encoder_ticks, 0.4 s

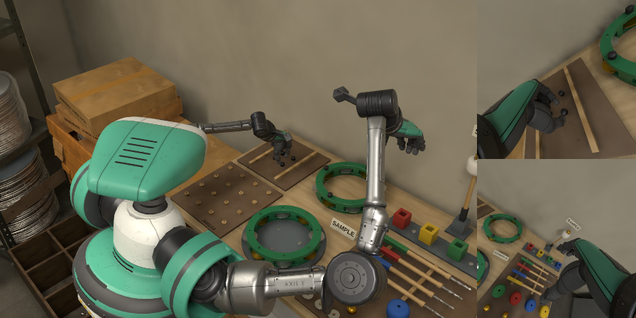R joints 132 59 -75 89 -94 98 -150, 535 -307 417, 0 0 -100, 100 0 0, 96, tips 15 -12 123, 21 106 124, 4 106 125, -13 107 122, -28 104 102. L joints 93 35 -85 67 56 -59 49, 723 219 44, 0 0 -100, -99 -15 0, 14, tips 15 -26 124, 15 -67 125, 6 -43 74, -10 -40 66, -21 -39 60. Torso joints 173. Base. Camera -286 -774 1107, 50 62 -60, 74 -67 -6
3547,2717,1198,3062,977,3168,336,96,15,-12,123,21,106,124,4,106,125,-13,107,122,-28,104,102,3107,2451,1076,2815,2685,1371,2609,14,15,-26,124,15,-67,125,6,-43,74,-10,-40,66,-21,-39,60,173,0,0,2048

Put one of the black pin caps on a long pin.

3546,2717,1198,3062,977,3167,336,96,15,-12,123,21,106,124,4,106,125,-13,107,122,-28,104,102,3103,2450,1049,2811,2685,1397,2624,14,15,-26,124,15,-68,125,7,-43,74,-10,-41,66,-21,-39,60,173,0,0,2048
